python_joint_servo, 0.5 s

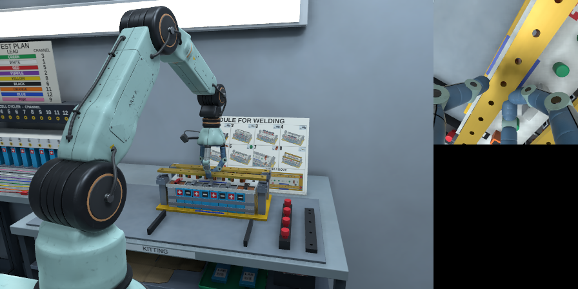R joints 10 29 90 0 62 -10, 481 -94 145, -16 0 -99, 99 -1 -16, 17, tips 0 -29 146, 6 8 143, -5 8 142. Torso joints 272. Base. Camera -453 -362 526, 93 24 -28, 25 -97 -3
arm.servo_j([0.177, 0.511, 1.571, -0.003, 1.076, -0.171])
arm.gripper.move(0.017)
arm.move_thumb(0.000, -0.029, 0.146)
arm.move_index(0.006, 0.008, 0.143)
arm.move_middle(-0.005, 0.008, 0.142)
torso.move(0.272)
base.move(0.000, 0.000, 0.000)

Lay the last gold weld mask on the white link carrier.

arm.servo_j([0.171, 0.508, 1.589, -0.018, 1.046, -0.154])
arm.gripper.move(0.002)
arm.move_thumb(0.000, -0.002, 0.133)
arm.move_index(-0.014, -0.008, 0.126)
arm.move_middle(0.014, -0.009, 0.125)
